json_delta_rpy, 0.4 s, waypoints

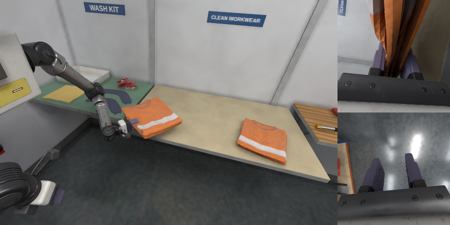R 429 -196 1057, -8 36 -93, 97 23 1, 40. L 433 380 903, 65 76 4, 3 3 -100, 26. Base. Camera 811 -362 1555, -18 80 -57, 97 26 5

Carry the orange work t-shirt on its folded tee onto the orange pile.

{"right": {"position": {"x": 0.2, "y": 0.1, "z": 0.1}}, "left": {"position": {"x": 68.2, "y": 40.2, "z": 19.5}, "rotation": {"roll": 0.6, "pitch": -0.1, "yaw": -14.4}, "grip": 0.00}, "base": {"forward": 0.0, "left": 0.2, "turn_left": 0.0}}
